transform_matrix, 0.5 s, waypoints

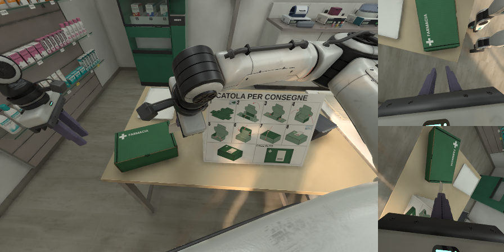R 447 -86 1035, 50 1 -86, 86 3 50, 0. L 543 255 962, 1 -14 -99, -100 -3 0, 31. Base. Head -17 48. Camera 145 -23 1357, 64 -19 -74, -29 -96 0
right matrix: -0.032 0.864 0.503 0.447 0.999 0.032 0.008 -0.086 -0.009 0.503 -0.864 1.035; gripper: 0.000
left matrix: 0.027 -1.000 0.006 0.543 -0.990 -0.028 -0.139 0.255 0.139 -0.002 -0.990 0.962; gripper: 0.031
base: 0.000 0.000 0.000
head: -0.295 0.838

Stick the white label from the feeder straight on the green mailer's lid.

right matrix: -0.031 0.571 0.820 0.504 1.000 0.015 0.027 0.024 0.003 0.821 -0.571 0.979
left matrix: 0.027 -1.000 0.006 0.543 -0.990 -0.028 -0.140 0.255 0.140 -0.002 -0.990 0.962
head: -0.293 0.836
